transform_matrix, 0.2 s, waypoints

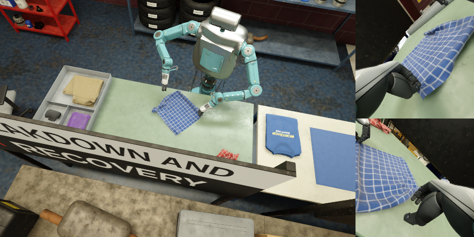R 475 -241 104, 3 1 -100, 96 29 3, 38, tips 15 20 125, 21 73 126, 4 73 125. L 500 133 31, 10 -7 -99, -85 51 -12, 0, tips 15 -49 121, 22 -55 126, 4 -50 122. Base. Camera 1387 331 1585, -42 -20 -89, -51 86 5
right matrix: -0.288 0.957 0.030 0.475 0.958 0.287 0.010 -0.241 0.001 0.032 -0.999 0.104; gripper: 0.038; thumb: 0.015 0.020 0.125; index: 0.021 0.073 0.126; middle: 0.004 0.073 0.125
left matrix: -0.512 -0.852 0.105 0.500 -0.859 0.508 -0.066 0.133 0.003 -0.124 -0.992 0.031; gripper: 0.000; thumb: 0.015 -0.049 0.121; index: 0.022 -0.055 0.126; middle: 0.004 -0.050 0.122
base: 0.000 0.000 0.000

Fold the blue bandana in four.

right matrix: -0.287 0.957 0.030 0.475 0.958 0.287 0.010 -0.241 0.001 0.032 -0.999 0.104
left matrix: -0.530 -0.842 0.103 0.507 -0.848 0.525 -0.068 0.155 0.003 -0.124 -0.992 0.032; thumb: 0.020 -0.072 0.107; index: 0.019 -0.032 0.114; middle: 0.005 -0.044 0.120
